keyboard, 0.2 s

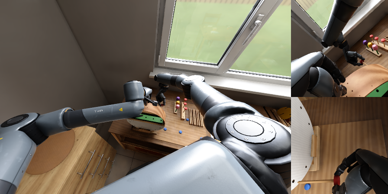R 146 682 477, 30 57 -76, -60 73 32, 6, tips 15 31 123, 25 63 124, 6 45 64, -14 43 56. L 7 466 341, 0 100 0, -35 0 -94, 6, tips 17 -36 124, 24 -58 125, 6 -58 125, -13 -40 67. Base. Head -22 51. Camera 819, 0 77 63, 100 0 0

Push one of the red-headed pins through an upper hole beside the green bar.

R> d1 s4 e1 x6 L> a3 f14 s2 x1
